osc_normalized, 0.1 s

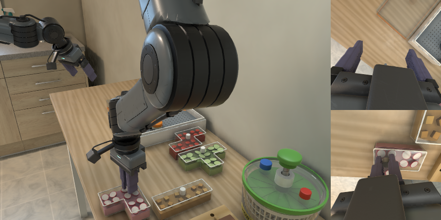R 45 -195 55, 0 0 -100, -26 -97 0, 15. L 289 221 225, 50 0 -87, 0 -100 0, 94. Base. Camera -393 -587 575, 76 48 -45, 54 -84 0

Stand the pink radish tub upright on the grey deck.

[0.020, 0.003, 0.081, 0.001, -0.001, -0.014, 0.99, 0.000, 0.000, 0.000, 0.000, 0.000, 0.000, -1.00, 0.000, 0.000, 0.000]
